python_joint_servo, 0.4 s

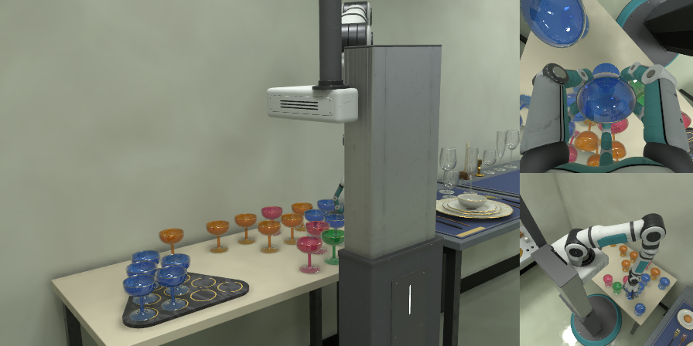R joints 49 67 123 1 -10 -126, 263 -235 891, 0 0 -100, 24 97 0, 78, tips 0 -47 146, 46 -15 146, 28 38 146, -27 38 146, -46 -15 146. Torso joints 980. Base. Camera -978 1059 1398, 80 -57 -20, -59 -81 -3
arm.servo_j([0.856, 1.172, 2.142, 0.015, -0.169, -2.204])
arm.gripper.move(0.078)
arm.move_thumb(0.000, -0.047, 0.146)
arm.move_index(0.046, -0.015, 0.146)
arm.move_middle(0.028, 0.038, 0.146)
arm.move_ring(-0.027, 0.038, 0.146)
arm.move_little(-0.046, -0.015, 0.146)
torso.move(0.980)
base.move(0.000, 0.000, 0.000)

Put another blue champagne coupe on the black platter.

arm.servo_j([0.639, 0.952, 2.349, 0.019, -0.156, -1.998])
arm.gripper.move(0.063)
arm.move_thumb(0.000, -0.033, 0.143)
arm.move_index(0.025, -0.008, 0.141)
arm.move_middle(0.015, 0.021, 0.140)
arm.move_ring(-0.015, 0.020, 0.140)
arm.move_little(-0.025, -0.008, 0.140)
